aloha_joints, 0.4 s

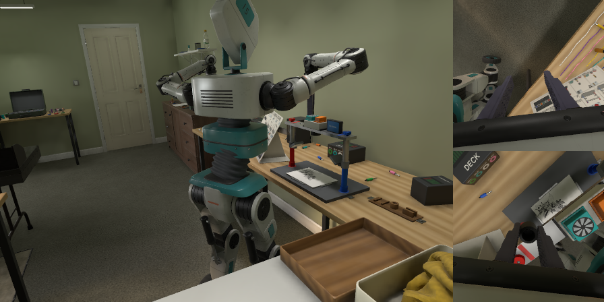R joints 117 41 -103 102 -70 91 -44, 446 -183 300, 1 0 -100, -98 -21 -1, 33. L joints 111 77 -84 109 -77 113 -40, 369 402 336, 0 0 -100, 96 28 0, 63. Torso joints 381. Base. Camera -952 -764 576, 74 61 -29, 62 -78 -7
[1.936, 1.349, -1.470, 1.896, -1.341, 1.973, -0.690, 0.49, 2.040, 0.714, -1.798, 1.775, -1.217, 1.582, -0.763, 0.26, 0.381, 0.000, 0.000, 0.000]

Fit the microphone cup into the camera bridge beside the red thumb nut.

[1.936, 1.350, -1.470, 1.897, -1.341, 1.973, -0.689, 0.49, 2.050, 0.695, -1.771, 1.928, -1.189, 1.552, -0.589, 0.01, 0.381, 0.000, 0.000, 0.000]
